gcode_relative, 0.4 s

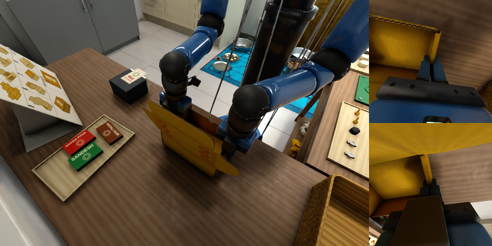R 429 -129 821, 0 0 -100, 0 -100 0, 9. L 429 81 821, 0 0 -100, 0 100 0, 11. Base. Camera 736 126 1308, -51 -36 -78, -60 80 2

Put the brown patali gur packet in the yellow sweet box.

T1 G91 G1 X0.0 Y0.0 Z0.0 A0.0 B0.0 C0.0 S33.8
T2 G91 G1 X0.0 Y0.0 Z0.0 A0.0 B0.0 C0.0 S34.5
